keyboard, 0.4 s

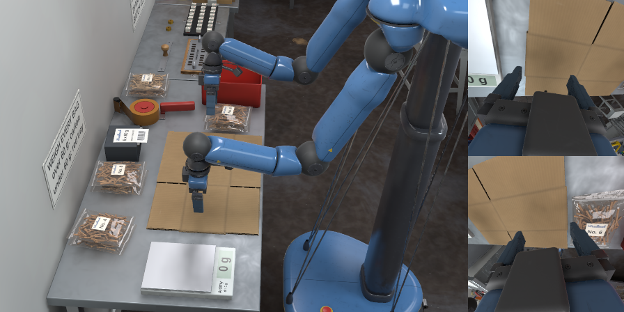R -51 1155 1640, -1 97 -25, 5 25 97, 94. L -74 1185 1233, 1 98 20, 5 -20 98, 94. Base. Camera 2112, 1 64 77, 100 -2 0

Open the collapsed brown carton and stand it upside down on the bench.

B -1 2 -0.1
